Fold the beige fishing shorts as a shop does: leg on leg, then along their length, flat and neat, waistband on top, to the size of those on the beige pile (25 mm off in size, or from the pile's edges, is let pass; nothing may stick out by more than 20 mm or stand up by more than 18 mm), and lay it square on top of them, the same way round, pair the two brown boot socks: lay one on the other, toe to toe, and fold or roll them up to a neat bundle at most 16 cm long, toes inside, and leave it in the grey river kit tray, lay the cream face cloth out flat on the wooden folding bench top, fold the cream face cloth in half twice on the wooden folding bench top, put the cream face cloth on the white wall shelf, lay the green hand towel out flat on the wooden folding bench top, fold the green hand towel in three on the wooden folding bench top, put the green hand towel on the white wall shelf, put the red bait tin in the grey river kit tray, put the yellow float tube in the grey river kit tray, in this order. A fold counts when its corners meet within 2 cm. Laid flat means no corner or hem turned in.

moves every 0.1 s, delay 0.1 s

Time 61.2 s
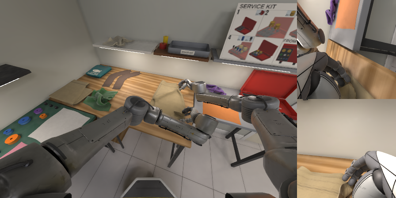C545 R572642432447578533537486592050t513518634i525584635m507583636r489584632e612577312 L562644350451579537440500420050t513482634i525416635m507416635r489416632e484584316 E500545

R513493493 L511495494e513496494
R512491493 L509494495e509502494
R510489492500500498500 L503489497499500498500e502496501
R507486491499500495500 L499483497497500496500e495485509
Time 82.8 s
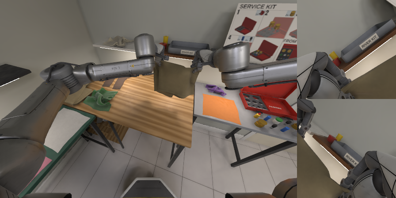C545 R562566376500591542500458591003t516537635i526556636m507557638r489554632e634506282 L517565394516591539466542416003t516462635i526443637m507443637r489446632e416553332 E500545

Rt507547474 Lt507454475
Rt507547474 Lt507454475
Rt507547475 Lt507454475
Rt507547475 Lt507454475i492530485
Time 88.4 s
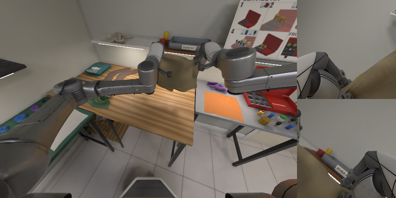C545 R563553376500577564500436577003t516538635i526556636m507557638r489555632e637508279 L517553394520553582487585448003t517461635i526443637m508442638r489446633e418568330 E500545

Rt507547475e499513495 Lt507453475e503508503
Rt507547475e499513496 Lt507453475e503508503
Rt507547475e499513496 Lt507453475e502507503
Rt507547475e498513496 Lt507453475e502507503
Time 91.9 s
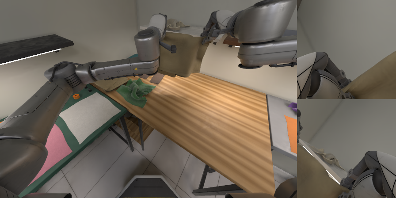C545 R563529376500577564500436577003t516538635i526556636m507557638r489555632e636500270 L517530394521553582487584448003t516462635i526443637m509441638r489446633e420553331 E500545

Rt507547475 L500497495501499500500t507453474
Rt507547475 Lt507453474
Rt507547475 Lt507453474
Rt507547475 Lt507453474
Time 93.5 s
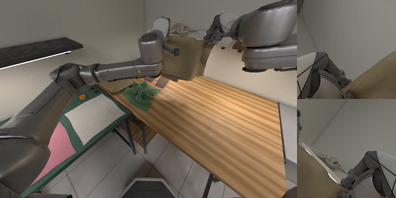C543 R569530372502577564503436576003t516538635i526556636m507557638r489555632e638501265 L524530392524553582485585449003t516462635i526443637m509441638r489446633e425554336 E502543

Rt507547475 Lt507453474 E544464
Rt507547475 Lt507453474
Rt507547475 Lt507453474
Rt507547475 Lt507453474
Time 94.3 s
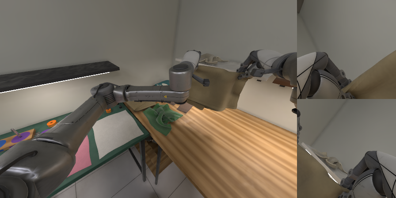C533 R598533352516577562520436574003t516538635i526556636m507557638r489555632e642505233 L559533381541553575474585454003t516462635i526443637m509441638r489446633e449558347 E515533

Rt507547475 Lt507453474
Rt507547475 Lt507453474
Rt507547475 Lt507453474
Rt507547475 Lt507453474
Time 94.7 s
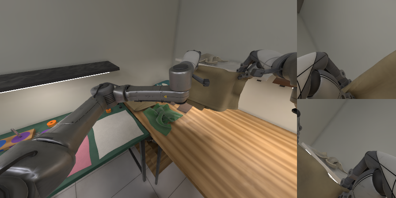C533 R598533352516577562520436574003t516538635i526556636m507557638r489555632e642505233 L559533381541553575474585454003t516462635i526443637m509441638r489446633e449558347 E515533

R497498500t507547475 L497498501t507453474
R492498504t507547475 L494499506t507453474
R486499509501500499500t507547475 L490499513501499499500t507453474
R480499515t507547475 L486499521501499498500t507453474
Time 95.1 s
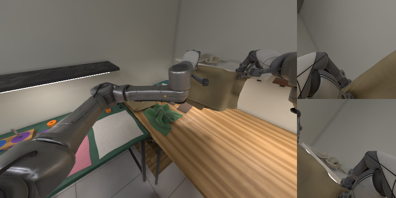C533 R597533353516577562520436574003t516538635i526556636m507557638r489555632e641505235 L558533383540553575474585454003t516462635i526443637m509441638r489446633e448558348 E515533

R476499519502500500500t507547475 L483499526501499498500t507453474
R475499520502500499500t507547475 L482499528502499498500t507453474e482504499
R475499519502499499500t507547475 L482499526502499498500t507453474e483503499
R475498519t507547475 L482499526501498498500t507453474e486504499
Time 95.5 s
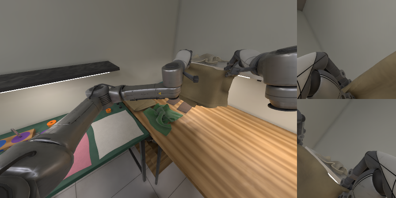C533 R588534361517575564520434573003t516538635i526556636m507557638r489555632e637502247 L552534393540551576477586455003t516462635i526443637m509441638r489446633e442560347 E515533

R475499519502500499500t507547475e482494530 L482499526501498498500t507453474e488505499
R476497520502500499500t507547475e481493530 L482498527t507453474e488504499
R476498520502499499500t507547475e482496529 L482499526502499498500t507453474e489504499
R477499520502499500500t507547475e482499529 L482499526502498498500t507453474
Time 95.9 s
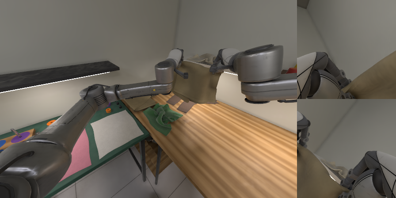C533 R578533370517574565519433571003t516538635i526556636m507557638r489555632e630498259 L545533405540549577479587455003t516462635i526443637m509441639r489446633e436560347 E515533

R477498521502500500500t507547475e481500529 L482499526502498498500t507453474
R478498521502500499500t507547475e480501528 L482499526t507453474
R478499521t507547475e480501527 L481499526501499498500t507453474
R479498521502499499500t507547475e480502526 L481499526502498498500t507453474
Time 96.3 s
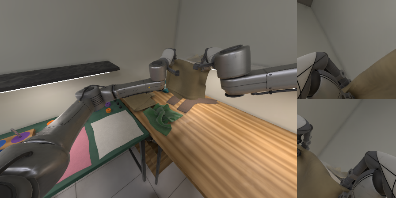C533 R569533380518572567518431570003t516538635i526556636m507557638r489555632e622497270 L538533416540547579482588457003t516462635i526443637m509441639r489446633e432561346 E515533

R479498521t507546475e480503525 L481499526502498498500t507453474
R480499522502500500500t507546475e479504524 L481500526t507453474
R480499522t507546475e478505523 L481499526501498499500t507453474
R480499522t507546475e478506523 L481500526502498498500t507453474
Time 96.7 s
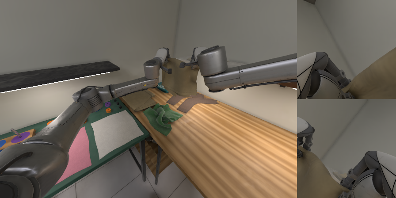C533 R560534390518571568518430569003t516538635i526557636m507557638r489555632e613498280 L531534428539545580484589457003t516462635i526443637m509441639r489446633e429562345 E515533

R480500522t507546475e478506522 L482500525t507453474
R480500522t507546475e478507521 L481501525501498499500t507453474
R480501522t507546475e478508520 L481501526501498499500t507453474
R481501522t507546475e477509520 L481502526501498499500t507453474
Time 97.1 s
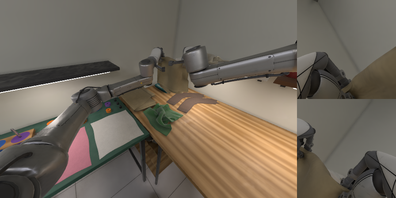C533 R551534400518571568518430569003t516538635i526557637m507557638r489555632e604499289 L523534439538544581487590458003t516462635i526443637m509441639r489446633e428563345 E515533

R481501523t507546475e477511520 L481502525502498498500t507453474
R482501523t507546475e476511519 L481502525t507453474
R482502523t507546475e475512518 L481502525501498499500t507453474
R482502523t507546475e475513517 L481502525501498499500t507453474
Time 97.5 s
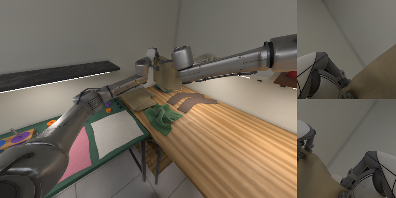C533 R543536411518571568518430569003t516538635i526557637m507557638r489555632e593502297 L515536450538542583489591459003t516462635i526443637m509441639r489446633e429566345 E515533

R484501521t507546475 L483502523502498498500t507453474
R488500516t507546475 L486501518t507453474
R493500510t507546475 L491501511t507453474
R498498503t507546475 L495498504t507453474
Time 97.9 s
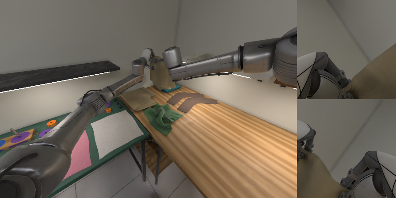C533 R536537421518571568518430569003t516538635i526557637m507557638r489555632e583506303 L508537460537541584491591460003t516462635i526443637m509441639r489446633e433568345 E515533

Rt507546475 Lt507453474
Rt507546475 Lt507453474
Rt507546475 Lt507453474
Rt507546475 Lt507453474
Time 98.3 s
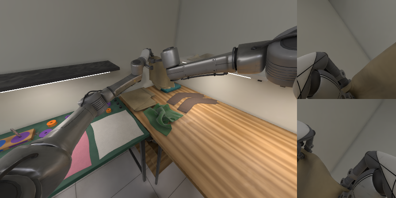C533 R534537422518571568518429568003t516538635i526557637m507557638r489555632e582508304 L507538461537540584491591460003t516462635i526443637m509441639r489446633e434569345 E515533

Rt507546475 Lt507453474
Rt507546475 L501497498t507453474
Rt507546475 Lt507453474
Rt507546475 Lt507453474
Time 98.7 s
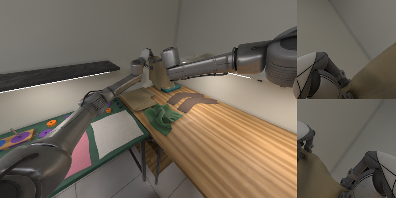C533 R534537422518571568518429568003t516538635i527557637m507557638r489555632e582508304 L507538461537540584491591460003t516462635i526443637m509441639r489446633e434569345 E515533

Rt507546475 Lt507453474
Rt507546475 Lt507453474
Rt507546475 Lt507453474
Rt507546475 Lt507453474
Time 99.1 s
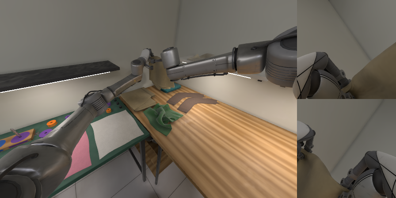C533 R534537422518571568518429568003t516538635i526557637m507557638r489555632e582508304 L507538461537540584491591460003t516462635i526443637m509441639r489446633e434569345 E515533

Rt507546475 Lt507453474
Rt507546475 Lt507453474
Rt507546475 Lt507453474
Rt507546475 Lt507453474
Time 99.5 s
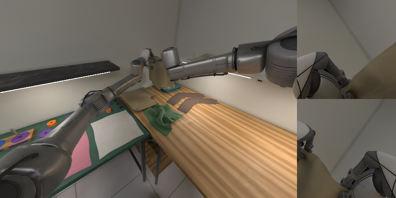C533 R534537422518571568518429568003t516538635i526557637m507557638r489555632e582508304 L507538461537540584491591460003t516462635i526443637m509441639r489446633e434569345 E515533

R502498498t507546475 L500497499t507453474
R499498502t507546475 L497497503500499500500t507453474
R495499508t507546475 L494497509t507453474
R491500514t507546475 L490498515500498500500t507453474
R488501518t507546475 L486500519499498500500t507453474
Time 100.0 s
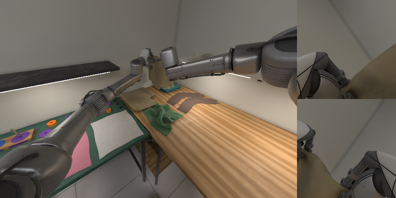C533 R533537425518571568518429568003t516538635i526557637m507557638r489555632e579509306 L505537464537541584491591460003t516462635i526443637m509441639r489446633e436568345 E515533

R487501519t507546475e474516511 L486500519499498500500t507453474
R489502517t507546475e474515510 L487501517499498500500t507453474
R492503513t507546475 L490503513499498500500t507453474
R494505509t507546475 L492506509499498500500t507453474
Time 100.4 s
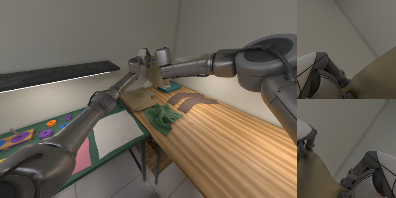C533 R527539433518571568518430569003t516538635i527557637m507557638r489554632e569514309 L500539473535542583492590458003t516462635i526443637m509441639r489446633e446568345 E515533

R497506505t507546475 L495507504499498500500t507453474
R499506502t507546475 L496507500499498500500t507453474
R500508499t507546475 L496508497500500499500t507453474
R500512496500499500500t507546475 L496511494500503498500t507453474
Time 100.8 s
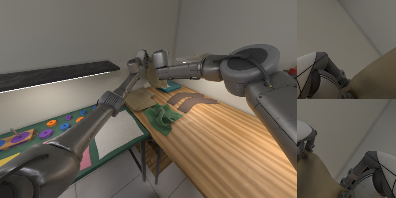C533 R524542437518571568518430569003t516538635i527557637m507557638r489554632e564519312 L497543477534544583492589456003t516462635i526443636m509441639r489446633e456568345 E515533

R500517495499499500500t507546475 L496515493500504498500t507453474
R498519495t507546475e499511503 L494518493501504498500t507453474
R497521494t507546475e498510503 L493520492501504497500t507453474
R497521493t507546475 L493519492501504497500t507453474
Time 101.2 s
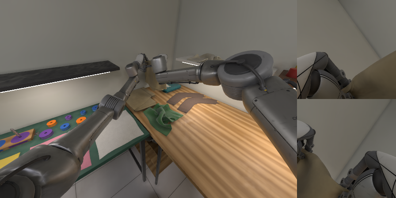C533 R523550437518571568518430569003t516538635i527557637m507557638r489554632e564522313 L496550476540543580491589456003t516462635i526443637m509441639r489446633e456573344 E515533

R497519493499500500500t507546475 L494518492501503499500t507453474
R496518493498500500500t507546475 L494516492501503502500t507453474
R495516493t507546475 L492515492502503504500t507453474
R494516492499499500500t507546475 L491514491503503505500t507453474
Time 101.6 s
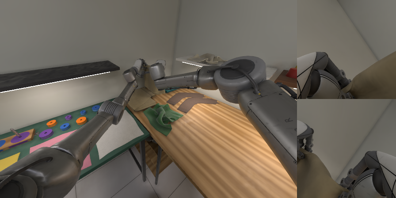C533 R521559435518572567518431570003t516538635i527557637m507557638r489554632e563526314 L493559474545543578490590457003t516462635i526443637m509441639r489446633e454580342 E515533

R493516491498500501500t507546475 L491514490503503505500t507453474
R492515491t507546475 L491513490502503505500t507453474
R492511492t507546475e493507502 L491510492502502504500t507453474
R495507493499499500500t507546475e495504502 L493506493502502503500t507453474
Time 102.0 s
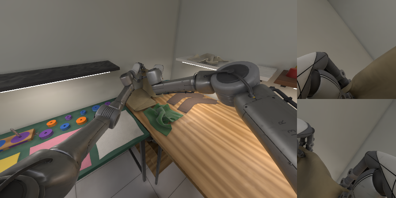C533 R517566432517574565519432571003t516538635i526557637m507557638r489554632e563529314 L489566472546543578481590461003t516462635i526443637m509441639r489446633e448585341 E515533

R499503495t507546475e498503501 L497502495t507453474
Rt507546475 Lt507453474
Rt507546475 Lt507453474
Rt507546475 Lt507453474
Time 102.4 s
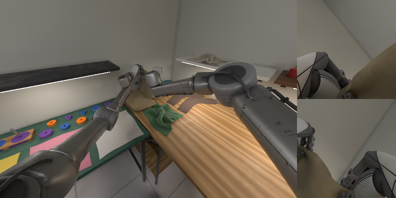C533 R515569431517574565519433572003t516538635i527557637m507557638r489554632e562529315 L487569470546544577478590462003t516461635i526443637m509441639r489446633e446587340 E515533

Rt507546475 Lt507453474
Rt507546475 Lt507453474
Rt507546475 Lt507453474
Rt507546475 Lt507453474
Rt507546475 Lt507453474
Rt507546475 Lt507453474
Rt507546475 Lt507453474
R500499496t507546475 L499497496500500502500t507453474
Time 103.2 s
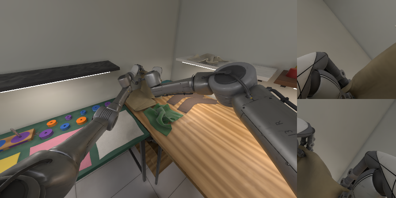C533 R515569431517574565519433572003t516538635i527557637m507557638r489554632e562529315 L487569470546544577478590462003t516461635i526443637m509441639r489446633e446587340 E515533

R497500494499500500500t507546475 L496499494500500503500t507453474
R492502491498500500500t507546475 L490501491500500504500t507453474
R489504489498500500500t507546475 L487503489500500506500t507453474
R487505488497500501500t507546475 L485504488500500507500t507453474
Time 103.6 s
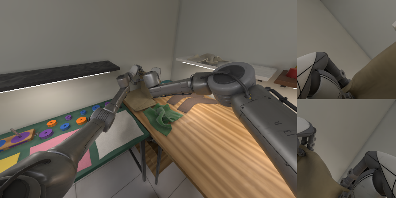C533 R512570429517576563519434573003t516538635i527557637m507557638r489554632e561529315 L484570468544546577474589462003t516462635i526443637m509441639r489446633e442589340 E515533

R487506488497499501500t507546475 L486505488500501508500t507453474
R488507488497499500500t507546475 L487505488499501508500t507453474
R489507488497500500500t507546475 L487506488499501508500t507453474
R488508488496500501500t507546475e490501500 L487506489499501508500t507453474
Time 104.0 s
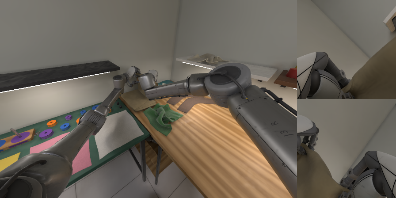C533 R506574425516578560519438576003t516538635i527557637m507557638r489554632e558530315 L478574464539552576464585461003t516462635i526443637m508442638r489446633e430591337 E515533

R487509489496499501500t507546475 L487508489499502509500t507453474
R488509489496499501500t507546474 L488508489499502509500t507453474
R489510489496499501500t507546475 L489509490499501509500t507453474
R490510489496499501500t507546475 L489510490499501509500t507453474
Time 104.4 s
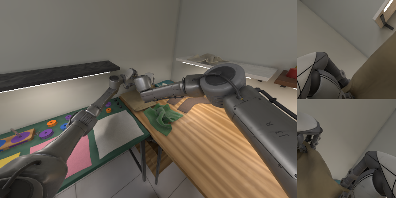C533 R500578421514582556520442579003t516538635i527557637m507557638r489554632e555530315 L473579460533558575453579460003t516462635i526443637m508442638r489446633e419590335 E515533

R490511490497499501500t507546475 L488509490499501509500t507453474
R489511490497499501500t507546475 L488509490498501509500t507453474
R489511490496499501500t507546475 L489510491498501510500t507453474e491496498
R490511489496499500500t507546475 L489510491499502509500t507453474i491530485e492498497
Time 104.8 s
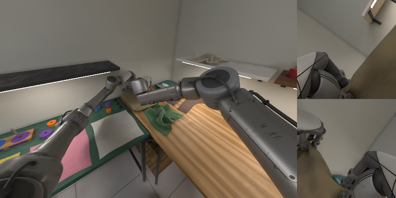C533 R495584418513584552520446582003t516538635i527557637m507557638r489554632e553532315 L467584457526564573443571459003t516462635i526443637m508442638r489446632e410588333 E515533

R490511489496499500500t507546475 L489510491499502508500t507453474e491497497
R489511490496499501500t507546475 L489510490498501508500t507453474e491497498
R489511490496499501500t507546475 L489510491498501508500t507452474m497521489e492497497
R490512489497499501500t507546475 L488511491498501508500t507452474e492497497
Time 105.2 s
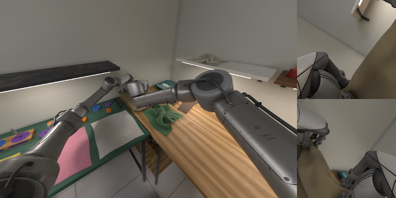C533 R490589414511587548520451585003t516538635i527557637m507557638r489554632e550534315 L462589453520568570434563458003t516462635i527444636m508442638r489446633e404586331 E515533

R490511490497499501500t507546475 L489511491498501508500t507452474
R490511490496499501500t507546475 L489511491498501508500t507452474
R489511490496499501500t507546475 L489510491498501507500t507451474
R490511490497499500500t507546475e490506499 L489510491498501507500t507451474
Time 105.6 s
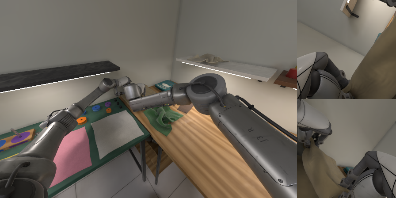C533 R484595411510589544520455587003t516538635i527557637m507557638r489554632e546537315 L457595449514572568428554457003t516463635i526444636m505443638r489447632e399584328 E515533

R489511489497499500500t507547475 L489510491498501507500t507451474
R489511489496499501500t507547475 L488510491497501506500t507451473
R489511489496499501500t507547475 L488510491496501505500t507451473
R489511489497498501500t507547475 L488510491496501505500t507451473
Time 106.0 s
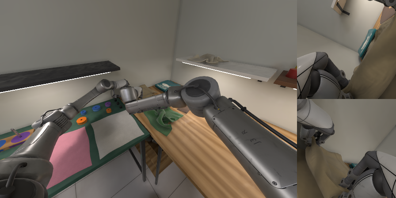C533 R479600407509591540520459589003t516538635i527557637m507557638r489554632e543540315 L451601446508576564423546456003t516463635i526445636m505443638r489447632e394582326 E515533

R489511489497498501500t507547474e494518501 L488509491497501505500t507451473
R491509490497499500500t507547474e496518500 L490508492497501504500t507451473
R494507492497499500500t507547474 L493506494498500503500t507451473
R496504494t507547474 L496504496499500502500t507451473
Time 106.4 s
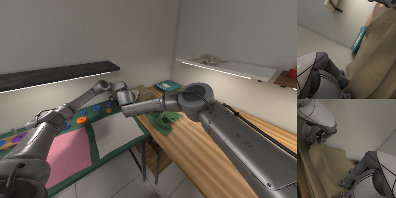C533 R474605404508593536519463591003t516538635i527557637m507556637r489554632e540545315 L446605442505580560420539454003t516463635i526445636m505443638r489447632e391581324 E515533

Rt507547475 Lt507451473
R501500497t507547475 L500500499t507451473
Rt507547475 Lt507451473
Rt507547474 Lt507451473
R500501496t507547474 L499501499t507451473
R499503495t507547474 L498503497t507451473
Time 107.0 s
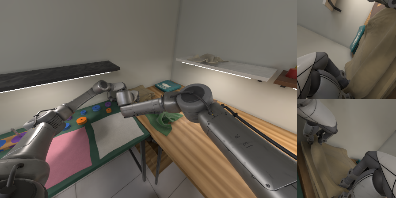C533 R473605403508593535519464591003t516538635i526557637m507556637r489553632e539546315 L446606442504580560420538454003t516463635i526445636m505443638r489447632e390581324 E515533

R498504494t507547475 L497504496t507451473
R498505493t507547474 L497504497t507451473
R499505494t507547474 L498504498t507451473
Rt507547474 Lt507451473
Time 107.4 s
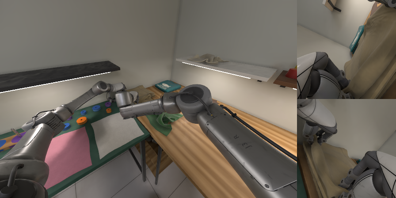C533 R472607402508593536519463591003t516538635i526557637m507556637r489553632e539546315 L444607441504580560420538454003t516463635i526444636m505443638r489447632e389582323 E515533

Rt507547474 Lt507451473
Rt507547474 Lt507451473
Rt507547474 Lt507451473
Rt505539481i493476489m499488493r500502500 Lt505459479i493522489m500513491r500497500
Rt501515493i498497497m500506498r500509500 Lt501484493i498499499m501493498r500488501
Rt498490499i499518499m500517499r500521500 Lt498510499i500481500m502478500r500477501
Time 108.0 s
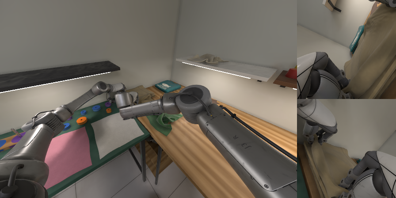C533 R472607402508593536519463591005t517539635i526560637m507559637r489556632e539547315 L444607441504580560420538454005t516462635i527441637m505441638r489443632e388582323 E515533

Rt497481500i499522499m499519499r500524500 Lt497518500i499477500m502479498r500475500
Rt496477500i498521497m499519498 Lt496523500i498477497m501483497r500484499
Rt498487500i499512498m500512499r500510499 Lt498513500i498489498m500493498r500493498
Rt500497500i500503500m500505500 Lt500503500i499498499m500498500r500498499
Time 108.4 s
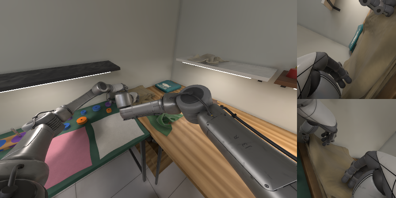C533 R472608401508593535518464592044t514520634i525582635m506579635r489579632e539547315 L444608441504580560420538454045t514480634i525417635m507419635r489420632e389582322 E515533

Ri500498501m500500501
Rt500502500 Li501502501
hold
Li500501500
hold
Rr500499500
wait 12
R502499498 L502498498
R503499498
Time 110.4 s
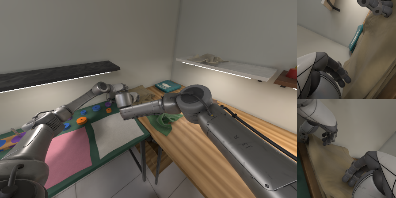C533 R472608401508593535518464592045t514520634i525581635m506581635r489581631e539546315 L444608441504580560420538454045t513480634i525419635m507419636r489418631e389582322 E515533

L502498498
hold
hold
L500498498
